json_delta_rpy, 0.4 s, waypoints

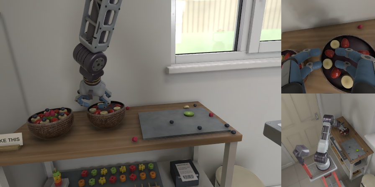R 705 -544 99, 16 -58 -80, -98 -1 -18, 33, tips 18 -25 131, 18 24 130, -18 25 130, -18 -24 130. Camera 559 118 329, -8 -95 -29, -99 10 -5

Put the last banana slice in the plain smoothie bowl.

{"arm": {"position": {"x": -99.5, "y": -9.2, "z": 12.9}, "rotation": {"roll": 6.5, "pitch": 1.8, "yaw": -26.4}, "grip": 0.28, "thumb": {"thumb_x": 0.0, "thumb_y": -0.5, "thumb_z": 0.0}, "index": {"index_x": 0.0, "index_y": 2.0, "index_z": 0.0}, "middle": {"middle_x": 0.0, "middle_y": 0.6, "middle_z": -0.1}, "ring": {"ring_x": 0.0, "ring_y": -1.1, "ring_z": 0.0}}}
